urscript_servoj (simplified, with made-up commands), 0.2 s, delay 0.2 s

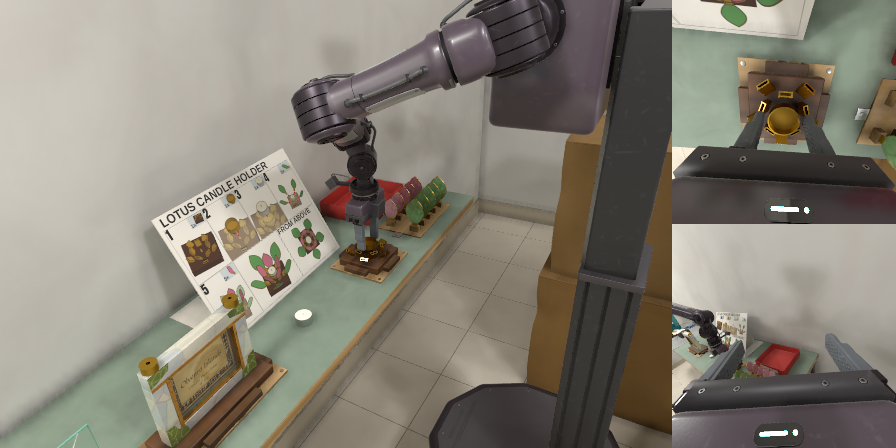R joints 73 127 -117 98 36 65 -86, 312 -531 396, 81 57 -12, 56 -82 -13, 110. L joints 69 21 -106 84 -64 -17 -28, 422 61 65, 0 -1 -100, -1 -100 1, 53. Torso joints 879. Base. Camera -143 983 713, 51 -71 -48, -84 -54 -9
right: servoj([1.2778, 2.2199, -2.0501, 1.7178, 0.6207, 1.1345, -1.5054])
right: rq_move(0)
left: servoj([1.1987, 0.3582, -1.8498, 1.4678, -1.1157, -0.3009, -0.4929])
left: rq_move(133)
set_torso([0.879])
set_base([0.000, 0.000, 0.0000])

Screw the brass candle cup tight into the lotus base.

right: servoj([1.2792, 2.2181, -2.0508, 1.7155, 0.6205, 1.1346, -1.5047])
left: servoj([1.1986, 0.3544, -1.8500, 1.4617, -1.1177, -0.2979, -0.4939])
left: rq_move(226)
set_base([0.000, 0.000, -0.0001])
